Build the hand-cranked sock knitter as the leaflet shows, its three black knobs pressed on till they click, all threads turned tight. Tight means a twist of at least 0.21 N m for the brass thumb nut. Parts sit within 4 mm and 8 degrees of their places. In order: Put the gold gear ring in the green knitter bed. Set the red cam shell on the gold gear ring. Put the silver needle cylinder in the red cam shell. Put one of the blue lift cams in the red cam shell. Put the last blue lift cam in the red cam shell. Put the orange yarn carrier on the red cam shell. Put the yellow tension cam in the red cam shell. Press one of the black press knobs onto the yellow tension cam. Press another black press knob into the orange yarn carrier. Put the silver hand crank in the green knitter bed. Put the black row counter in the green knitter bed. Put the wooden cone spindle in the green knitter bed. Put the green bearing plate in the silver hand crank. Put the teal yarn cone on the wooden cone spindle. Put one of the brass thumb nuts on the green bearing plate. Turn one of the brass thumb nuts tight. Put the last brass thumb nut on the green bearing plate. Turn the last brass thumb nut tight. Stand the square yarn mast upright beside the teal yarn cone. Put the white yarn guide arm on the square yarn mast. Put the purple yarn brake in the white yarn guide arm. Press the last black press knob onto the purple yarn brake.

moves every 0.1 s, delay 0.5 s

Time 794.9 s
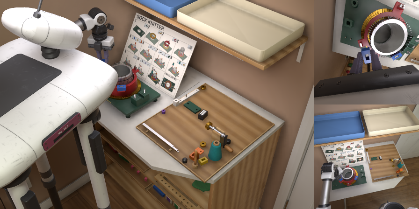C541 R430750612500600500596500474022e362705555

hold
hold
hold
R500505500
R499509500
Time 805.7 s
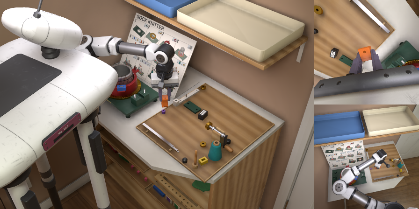C541 R502758554501600499400501498024e417713584

R476487546500516500500e478486489
R476487546501516500500e483493492
R476486546501517500500e486501495
R476487546500516500500e491499496
R477489544500515500500e493489494
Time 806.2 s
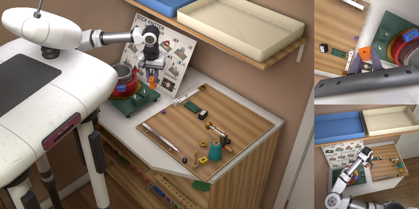C541 R488751578500600499404500527024e399708579

R479491541501514500500e496489495
R482497536501513500500e497498498
R484504531501511500500
R489512521500509500500
R493517512500507500500
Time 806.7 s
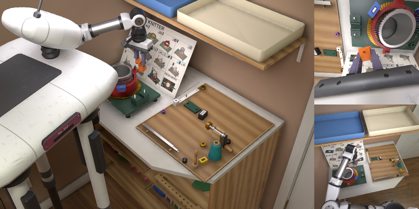C541 R475744603500600499416501554024e390705575

R497517505500505500500
R499513502
R501507500
hold
hold
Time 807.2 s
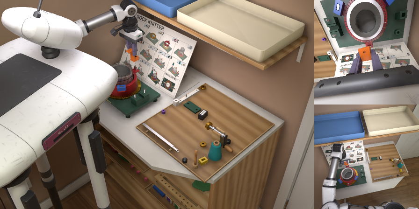C541 R465744620500600500429501571024e389705575

hold
R500508500
R500516499501501500500
R500516499
R500510500
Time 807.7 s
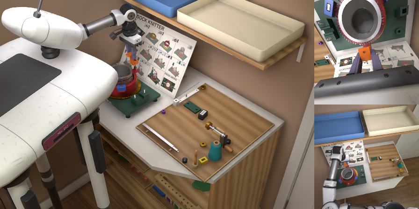C541 R464750621500600499433501574024e388708575

R500506500
R500505500
R500503500
hold
hold
